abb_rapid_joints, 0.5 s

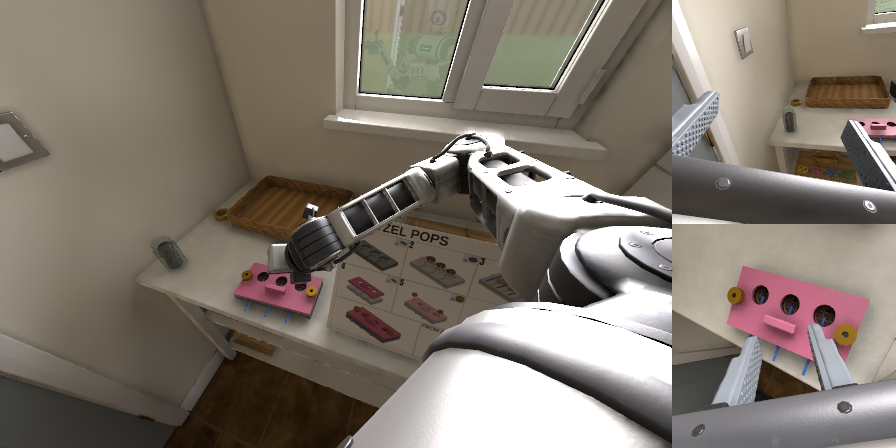R joints 77 50 -102 130 -145 74 115, 421 -148 167, 56 5 -83, -32 -91 -27, 42. L joints -5 37 64 113 113 -87 120, 339 423 423, 77 -63 -7, -61 -71 -35, 110. Torso joints 479. Base. Head -36 42. Camera 108 -49 579, 60 -44 -67, -59 -81 0
T_ROB_R: MoveAbsJ [77.3,49.5,-102.1,129.6,-145.2,73.8,114.9], vmax, fine, tool0;
T_ROB_R: g_MoveTo 41.9;
T_ROB_L: MoveAbsJ [-5.3,37.4,63.8,113.0,113.4,-87.0,120.3], vmax, fine, tool0;
T_ROB_L: g_MoveTo 110.0;
Set_torso [479.1];
Set_base [0.0,0.0,0.0];
Set_head [-36.1,42.0];

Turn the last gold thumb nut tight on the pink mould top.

Stop;
